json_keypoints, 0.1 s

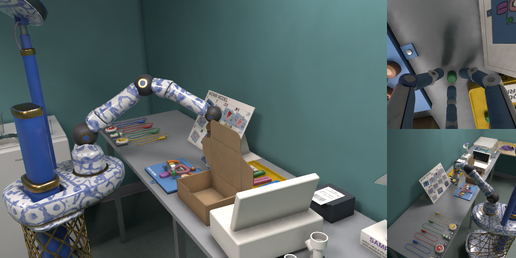R 466 -392 913, 1 0 -100, 48 -88 1, 32, tips 0 -24 147, 21 12 147, -21 12 147. Base. Camera -632 -1475 1657, 63 70 -34, 73 -68 -5
{"arm": {"points": [465.8, -391.7, 1033.4, 454.0, -369.6, 913.2, 478.9, -414.9, 913.6], "thumb": [0.0, -23.7, 146.8], "index": [20.5, 11.9, 147.0], "middle": [-20.8, 12.5, 146.8]}, "base": [0.0, 0.0, 0.000]}

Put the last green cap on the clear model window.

{"arm": {"points": [465.6, -391.5, 1027.1, 454.1, -369.6, 906.9, 479.0, -415.1, 907.4], "index": [20.5, 11.7, 147.1], "middle": [-20.9, 12.6, 146.8]}}
